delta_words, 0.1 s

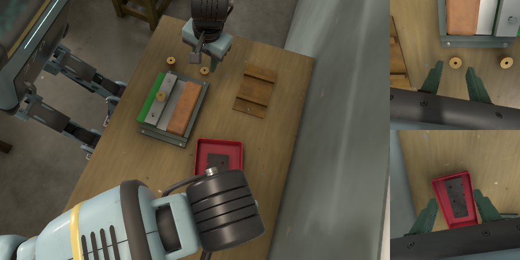R 32 505 17, 0 100 0, -99 0 10, 63. L 27 609 416, -1 100 0, -84 0 54, 40. Base. Camera 663, 0 94 34, 100 0 0

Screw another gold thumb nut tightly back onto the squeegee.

R right 0 L right 1 down 11 away 1 ccw 12 B500500500
